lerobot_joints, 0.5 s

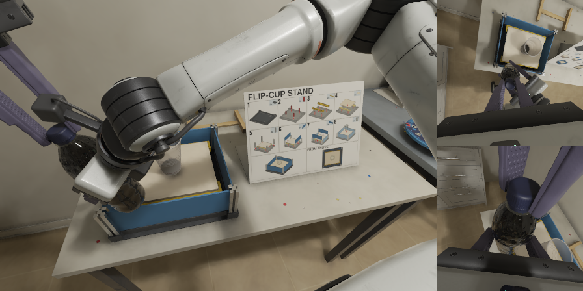R joints 114 17 -106 116 -110 52 -124, 452 84 1034, 47 43 -78, 78 -61 13, 68. L joints 115 32 -81 91 -64 101 -105, 438 95 1178, 3 -18 -98, 16 -97 19, 30. Torso joints 374. Base. Head -23 43. Camera 147 -32 1349, 67 -28 -68, -39 -92 0
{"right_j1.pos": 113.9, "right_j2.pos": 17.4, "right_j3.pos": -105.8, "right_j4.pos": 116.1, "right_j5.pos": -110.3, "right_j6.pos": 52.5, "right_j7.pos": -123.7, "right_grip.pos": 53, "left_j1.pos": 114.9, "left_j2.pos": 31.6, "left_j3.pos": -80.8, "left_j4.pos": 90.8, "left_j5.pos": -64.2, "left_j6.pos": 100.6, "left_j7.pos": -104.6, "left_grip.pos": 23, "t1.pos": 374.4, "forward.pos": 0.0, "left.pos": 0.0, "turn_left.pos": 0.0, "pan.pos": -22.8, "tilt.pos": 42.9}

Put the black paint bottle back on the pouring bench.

{"right_j1.pos": 114.1, "right_j2.pos": 17.2, "right_j3.pos": -105.8, "right_j4.pos": 116.1, "right_j5.pos": -110.1, "right_j6.pos": 52.8, "right_j7.pos": -123.6, "right_grip.pos": 48, "left_j1.pos": 114.4, "left_j2.pos": 31.5, "left_j3.pos": -80.0, "left_j4.pos": 90.8, "left_j5.pos": -64.6, "left_j6.pos": 101.0, "left_j7.pos": -105.9, "left_grip.pos": 0, "t1.pos": 374.6, "forward.pos": 0.1, "left.pos": 0.0, "turn_left.pos": 0.0, "pan.pos": -22.8, "tilt.pos": 42.9}
